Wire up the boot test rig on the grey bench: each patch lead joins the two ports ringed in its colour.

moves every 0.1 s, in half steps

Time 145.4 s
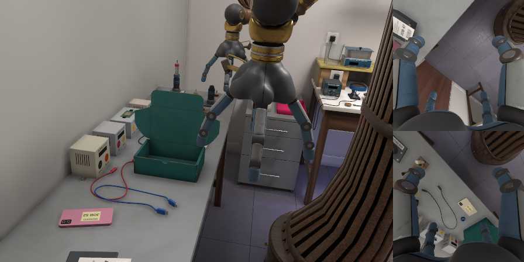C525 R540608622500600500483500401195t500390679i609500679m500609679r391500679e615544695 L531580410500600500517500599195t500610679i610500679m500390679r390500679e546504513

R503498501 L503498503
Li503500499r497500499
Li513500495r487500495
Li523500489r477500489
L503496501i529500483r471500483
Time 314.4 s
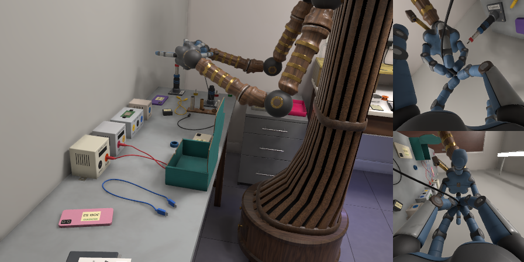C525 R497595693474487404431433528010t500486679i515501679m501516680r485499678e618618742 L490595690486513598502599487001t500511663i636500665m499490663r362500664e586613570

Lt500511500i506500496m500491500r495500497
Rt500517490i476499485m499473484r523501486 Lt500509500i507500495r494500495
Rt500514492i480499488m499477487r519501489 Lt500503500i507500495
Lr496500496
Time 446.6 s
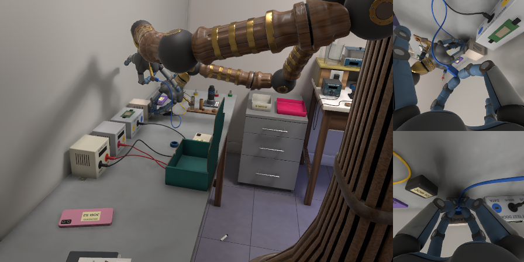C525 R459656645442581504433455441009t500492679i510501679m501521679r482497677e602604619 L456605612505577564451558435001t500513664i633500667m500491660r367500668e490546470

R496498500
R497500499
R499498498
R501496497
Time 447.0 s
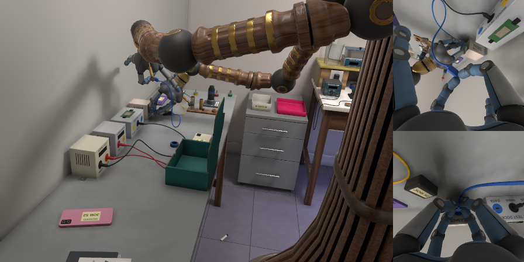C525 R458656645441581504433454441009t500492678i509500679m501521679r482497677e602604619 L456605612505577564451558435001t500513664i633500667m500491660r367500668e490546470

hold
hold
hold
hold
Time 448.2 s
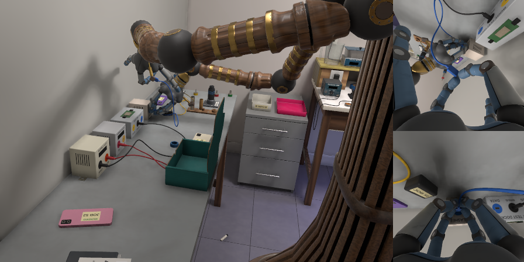C525 R458656645441581504433454441009t500492678i509501679m501521679r482497677e602604618 L456606612505577564451558435001t500513664i633500667m500492660r367500668e490546469

hold
hold
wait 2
Rt500505497i490498494m499489495r507503497
Rt500494499i502498497m499497497r500503499
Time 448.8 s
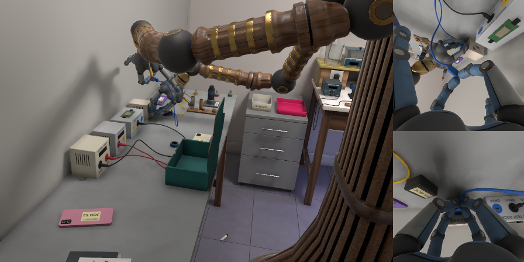C525 R458656645441581504433454441010t500492678i509501679m501521679r481497677e602604618 L456606612505577564451558435001t500513664i633500667m500492660r367500668e490546469

Rt500486500i514499500m499503499r494503501
Rt500485500i517500501m499505500r493503502
R503496497t500487501i517500501m499505500r492503502
Ri509500501m499504501r494502502
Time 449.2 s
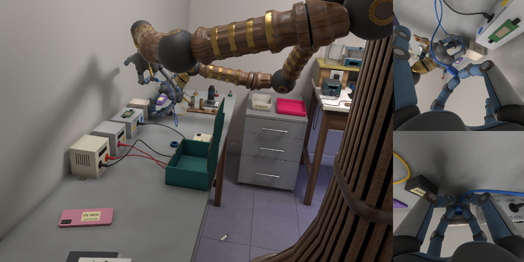C525 R458656645441581504433454441029t500476678i524500678m500525679r476499678e602604618 L456606612505577564451558435001t500513664i633500667m500492660r367500668e490546469

Ri502500500m500502500
Rm500500501
Rm500499500r497502501
Rr496502502
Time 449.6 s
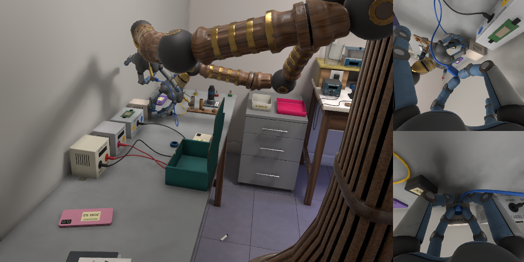C525 R458656645441581504433454442034t500473679i527500678m500527679r475499678e602604618 L456605612505577564451558435001t500513664i633500667m500492660r367500668e490546469

R503498497500500496500
R507496497502502488500r496503502
R513494495502502478500
R517494493501504471500
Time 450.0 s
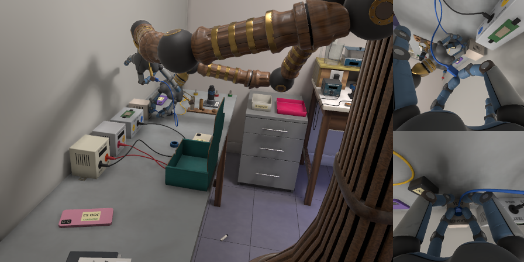C525 R460656644448585506429461442034t500473679i526500678m500526679r471502680e599602621 L456606612505577564451558435001t500513664i633500667m500492660r367500668e490546469

R517494493502504473500r501499499
R512494493502504478500r502498499
R508494494501502487500r502498499
hold
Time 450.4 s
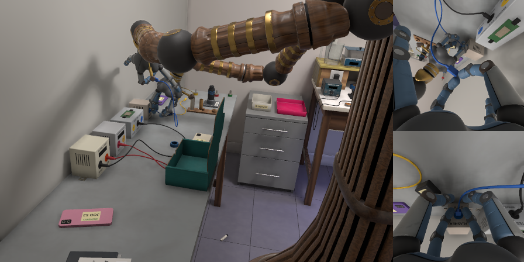C525 R463656643463592508422473444034t500473679i526500678m500526679r473500679e593597625 L456606612505577564451558435001t500513664i633500667m500492660r367500668e490546469

hold
Rm500499500r502500500
Rt500506501i494500501m500493500r507500500
Rt500511500i490500501m500490500r511500500
Rt500503498i495500498m500495497r505500497
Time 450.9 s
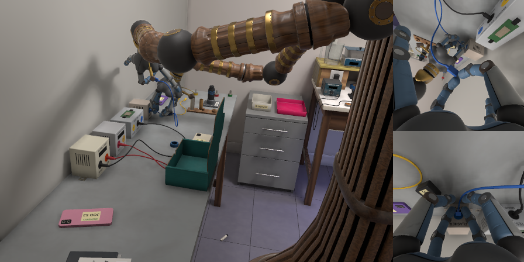C525 R463656643463593507422473444024t500478679i523500680m500522679r478500680e593597625 L456606612505577564451558435001t500513664i633500667m500492660r367500668e490546469

Rt500502499i498500499m500498499r502500499
R502498499t500501500i498500499m500499500r501500500
Rt500506499i492500498m500493498r507500498
Rt500510495i485500493m500486493r514500493
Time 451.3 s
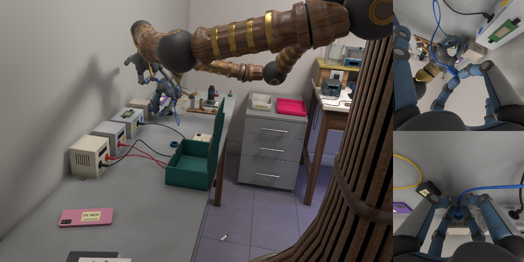C525 R463656644463593507422473444016t500482678i518500678m500518678r482500678e593597625 L456606612505577564451558435001t500513664i633500667m500492660r367500668e490546469

Rt500501501i499500501m500499501r502500501
Rt500499500i500499500m500499500r501500500
Rt500503499i495500498m500495498r504501498
Rr505501497
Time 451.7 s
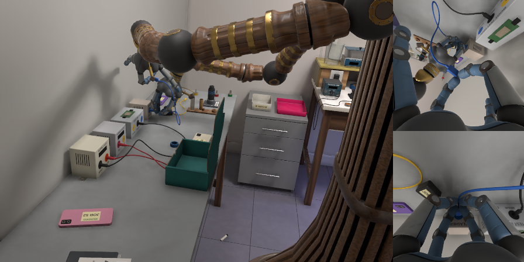C525 R463656644463593507422473444010t500484677i514500677m500514677r487499677e593597625 L456606612505577564451558435001t500513664i633500667m500492660r367500668e490546469

hold
hold
Ri496500498
R499496498m500496498r503501499
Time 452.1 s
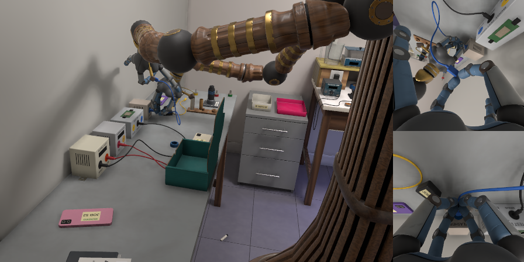C525 R463656644463593507422473444009t500485677i514500677m500514677r487499676e593597625 L456606612505577564451558435001t500513664i633500667m500492660r367500668e490546469

R497496499
R496498500
R491498499i494500497m499495498r504501498
R489496500t500505498i493500496m499494497r505501497
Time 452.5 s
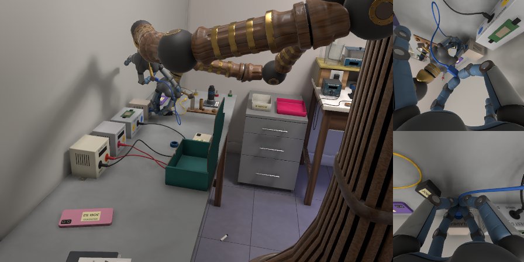C525 R462656644463593507422473444008t500485677i514500677m502512676r489498676e592597626 L456605612505577564451558435001t500513664i633500667m500492660r367500668e490546469

R489496500i492500496m498493497r505502497
R487496501t500506497i491501495m498493496r506503497
R486496502t500507497i491501495r506503497
Rt500506497i492501496m496496498r504504498
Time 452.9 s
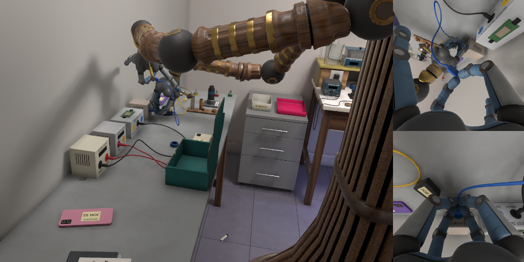C525 R461656644464593507421474444005t500485678i514498677m504510675r491496675e590596626 L456605612505577564451558435001t500513664i633500667m500492660r367500668e490546470

R490496502i493502496
R494496500t500505497m496498499r502504499
R502496499t500504498i494502497m495499500r501504500
R506498498i495502497
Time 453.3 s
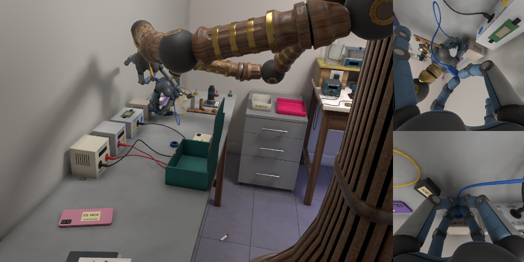C525 R461656644463593507422474444006t500485678i514498677m504510675r490496675e591596626 L456605612505577564451558435001t500513664i633500667m500492660r367500668e490546470

R506498498m496499500r501504500
Ri496502498
R501496497t500503499m497499500r501503500
Rt500502499i497501499m497500500r500503500
R501498497
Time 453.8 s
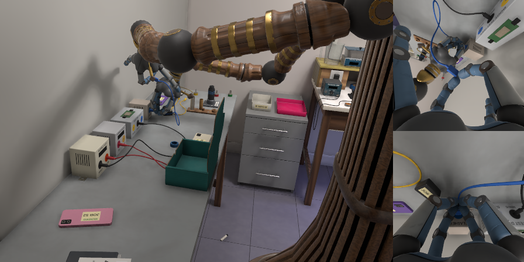C525 R462656644463593507422473444007t500486678i514500677m503512677r489498676e592597625 L456606612505577564451558435001t500513664i633500667m500492660r367500668e490546469

Rt500501499i498501499m497501500r499503500
Rt500501500i499500500r499502501
Rt500499500i501500500m498502501r497502501
Rt500494501i507500501m498508502r491502502
Rt500489500i512500501m498513502r485502502
Rt500489501i513500502m498514502r485502503
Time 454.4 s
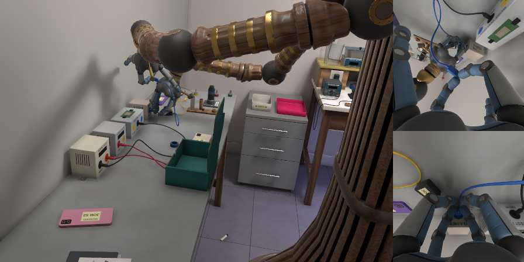C525 R462656644463593507422473444022t500477679i521500678m501519677r480499677e592597625 L456606612505577564451558435001t500513664i633500667m500492660r367500668e490546469

Rt500493500i510500501m498512501r488502502
Ri505500500m498509501
Ri501500500m499503501r498501501
Rm500499500
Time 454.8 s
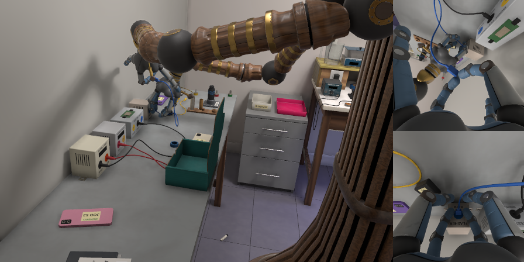C525 R462656644463593507422473444037t500473679i528500679m499529679r471500679e592597625 L456606612505577564451558435001t500513664i633500667m500492660r367500668e490546469

R503488497r501500500
R506478498
R507452497e495482519
R507422497
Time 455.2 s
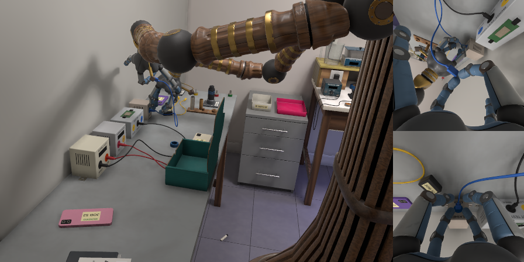C525 R463648643463593508422473444035t500473679i527500679m500527679r472500679e592596627 L456606612505577564451558435001t500513664i633500667m500492660r367500668e490546469

R506416498
R506432498
R503458497
R501482497
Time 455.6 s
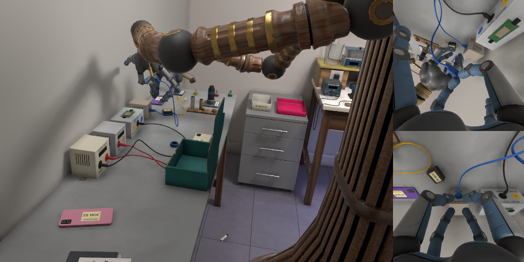C525 R463636643463593508422473444035t500473679i527500679m500527679r472500679e592592631 L456606612505577564451558435001t500513664i633500667m500492660r367500668e490546469

hold
hold
R516480506484500504500 L508502499500496496500
R530462516465500510500 L516510502504492490500
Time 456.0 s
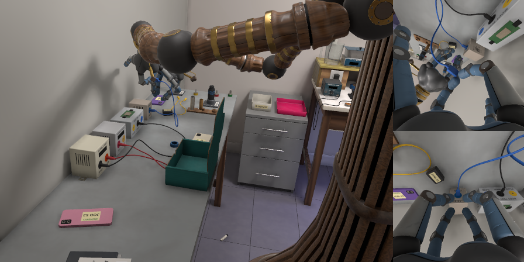C525 R465633644461592500422467446035t500473679i527500679m500527678r472500679e593592631 L457606612506576564454559434001t500513664i633500667m500492660r367500668e490546469

R548444521445502514500 L524518505506488484500
R560432520430502518500e543504504 L527522508509484481500
R569426499423500523500e544516492 L529524507510482478500
R574432474421500524500e540532471 L528526506510482478500
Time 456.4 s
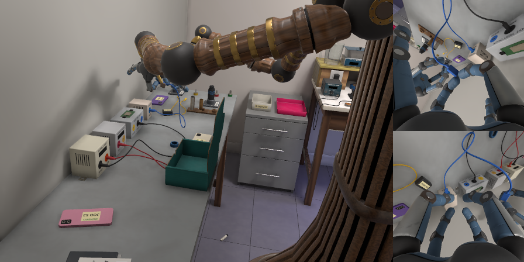C525 R478619645448574457429434473035t500473679i527500679m500527678r472500679e603595630 L463612615509571570472569433001t500513664i633500667m500492660r367500668e492554468

R574442450424500521500e534546451 L528526506510484478500
R566452440430500518500e527550441 L528526506509484479500
R537474439448498515500e512540445 L524520505508488484500
R507494445469498509500e497526460 L517512504506492489500
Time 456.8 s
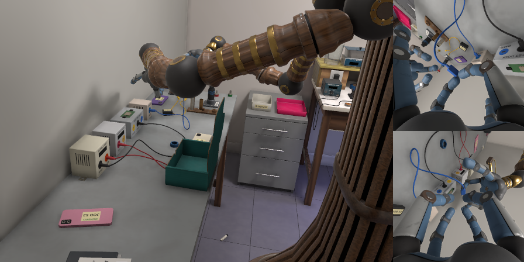C525 R488610632440542432439421506035t500473679i527500679m500527678r472500679e610605617 L468617617511565575489576436001t500513664i633500667m500492660r367500668e496562466

R491506456484498504500e489514479 L509506501504496494500t500495496m500502499
R485510469 L504502500i498500502r502500501
R490506482 L504498498500500500500i495500503r505500503
Li493500504r507500504
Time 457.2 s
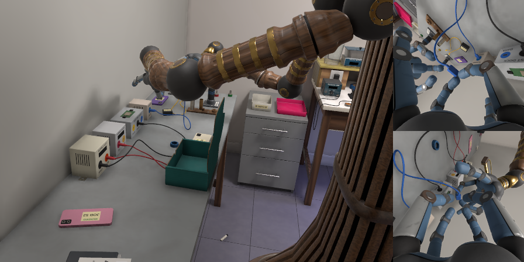C525 R485612626440538430440421509035t500473679i527500679m500527678r472500679e609608613 L469618618511564576491577436001t500512664i630500669m500491660r370500669e496563466

Li493500504r506500504
L501496497i495500503r505500503
R501498497
hold
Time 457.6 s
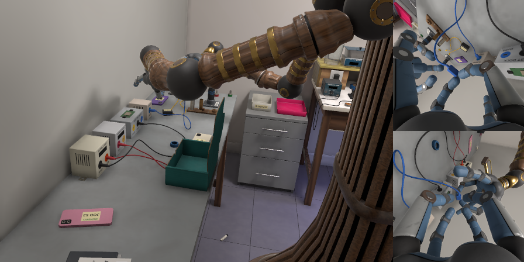C525 R485612626440538430440421509035t500473679i527500679m500527678r472500679e609608613 L468618618511564576491577436001t500512664i624500673m500491660r376500673e496563466

hold
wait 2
R500498496
R497500488
R492506480 Li499500501r501500501
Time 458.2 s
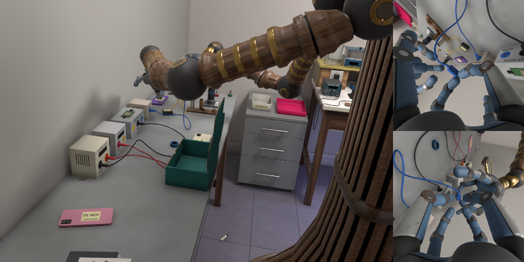C525 R485612626440538430440421509035t500473679i527500679m500527678r472500679e608608613 L468618618511564576491577436001t500512664i624500673m500491660r376500673e496563466

R483512470
R478516462499502498500
R478514462
R481512469
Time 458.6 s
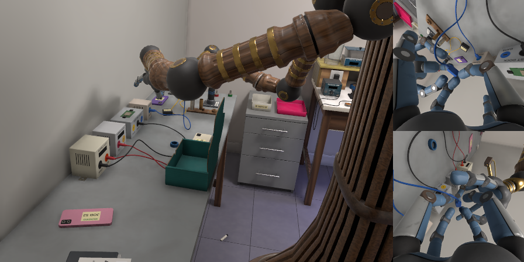C525 R480616619440538430439421510035t500473679i527500679m500527678r472500679e606610609 L468618617511564576491577436001t500512664i623500674m500491660r377500674e496563466

R487508479
R493504483m500501501 Li501500499m501501500
Li503500498m502500501r498500499
R497500493m499503502 Li504500497r496500498
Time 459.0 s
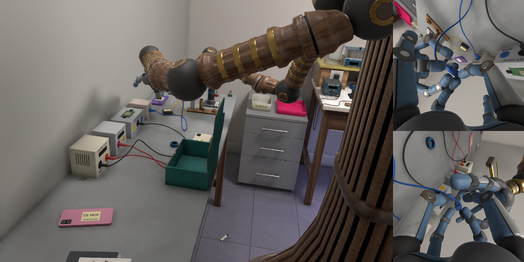C525 R478617616439537430440421510032t500473679i527500679m501525678r472500679e606611607 L468618617511564576492577436000t500513664i623500673m498493659r377500674e496563466

Rm499504502 Li505500497r495500497
Li505500497r494500496
Rt500502500i498500500m499501501r503500500 Li505500497r495500497
R502498495t500503499i495500498m499497499r505500498 Li504500498r496500497
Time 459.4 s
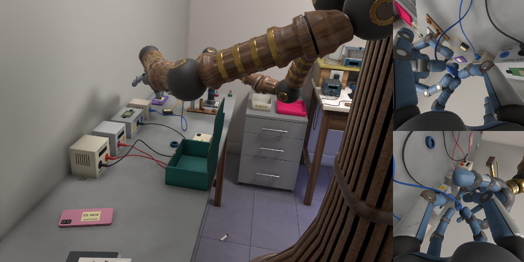C525 R478617616439537430440421510032t500473679i527500679m501525678r473500679e606611607 L468618617511564576492577436000t500513664i629500670m498493659r370500670e496563466

R504498494t500501500i498500500m499500501r502500500 Li503500498m503499501r497500498
Rt500502499i495500498m499497499r505500498
Rt500506497i491500496m499492496r509500496
Rt500500501i501500500m499503501r499500500
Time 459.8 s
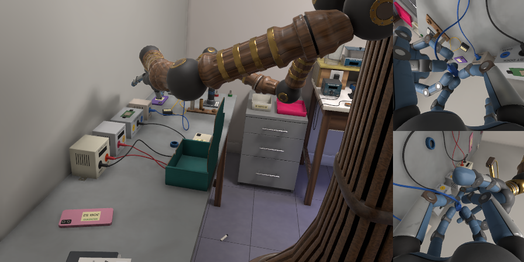C525 R478617616439538430440421510025t500477677i521500677m501521677r478500678e606611607 L468618617511564576491577436001t500512664i632500668m499492660r368500668e496563466

Ri504500502m498505502r497500501
Rm497507503r495500502 Lt500495496m501502500
Rm497506503 Lt500494495i499500501m501503499r502500501
Rm497506503r499500501 Li497500502r504500502
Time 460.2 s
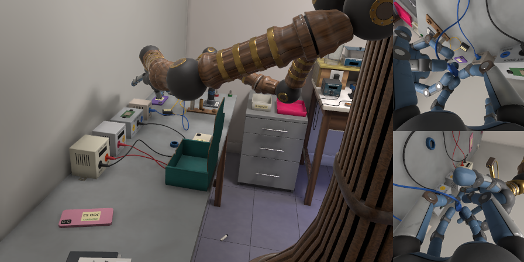C525 R478617616439538430439421510028t500475679i525500679m501523678r474500679e606611607 L468618617511564576491577436000t500512664i632500668m499492660r368500668e496563466

Rm497506503 Lt500493495i495500503m502504498r505500503
Rt500497500i503500500m497509502r498500500 Lt500492494i494500504m502505497r505500503
R503496497m497509502 Li494500504r505500503
Rm497509502 Lt500492493i494500503m502506496r506500503
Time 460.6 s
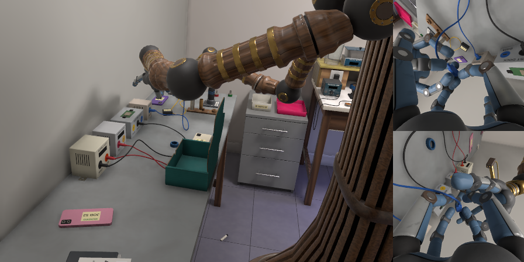C525 R479617616439538430439421510033t500473679i527500679m500525678r473500679e606612607 L468617618511564576491577436000t500511664i626500672m499492660r374500672e496563466

Rm497509502 Lt500491493i494500503m502507496r506500503
Li494500503r506500503
Rm498509502 Li495500502r505500503
hold
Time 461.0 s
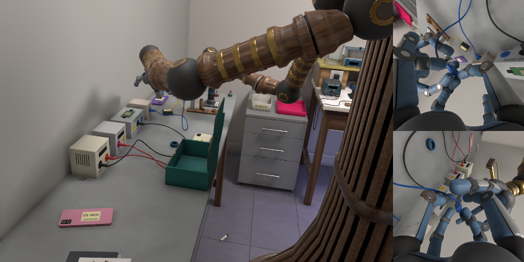C525 R479617616439538430439421510035t500472679i528500679m500527678r472500679e606612607 L468617618511564576492577436000t500511664i619500675m499492660r381500675e496563466

Lt500491492i497500501r503500502
hold
R501496497504500498500m498509503
R500494496514500498500
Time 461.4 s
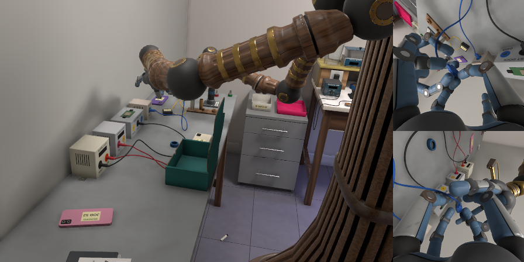C525 R479617616440540431439421508036t500472679i528500679m500527678r472500679e606612607 L468617617511564576492577436000t500511664i617500676m499492660r383500677e496563466

R500494494523500497500e502492516
R500494494516500496500m499508503
hold
Rm499507503
